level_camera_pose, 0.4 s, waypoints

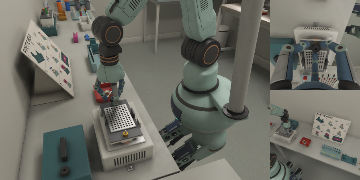R -84 454 578, -1 100 0, 99 1 -16, 36, tips 0 -25 146, 22 13 146, -23 13 146. Base. Camera 587, 0 59 81, 100 0 0
R479613395499600500599501484036t500500500i500500500m500500500 B500500500

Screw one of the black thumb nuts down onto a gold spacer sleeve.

R479613395499600500594501534036m499500500
